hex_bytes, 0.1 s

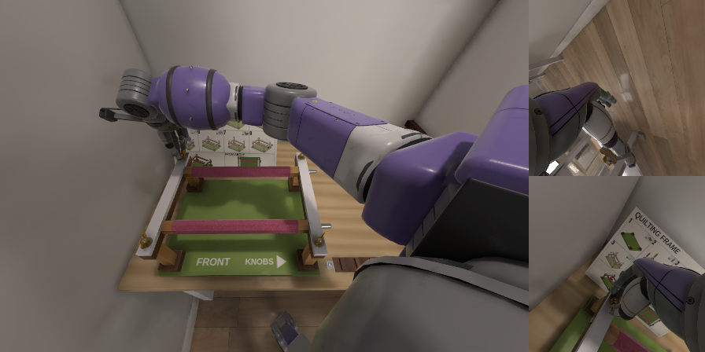R -265 371 409, 1 98 -18, -11 18 98, 20, tips 13 28 124, 23 63 125, 7 64 126, -10 40 66. L -11 844 -447, 92 40 -7, 33 -64 69, 96, tips 15 12 123, 21 -106 124, 4 -106 125, -13 -107 122. Base. Head -40 50. Camera 1327, 0 76 65, 100 0 0

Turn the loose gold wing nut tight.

8008068018008308C6F2B80880D7FE800800800800800800800800800800800800800800800000800800800800800800800800800800800800800800800800800
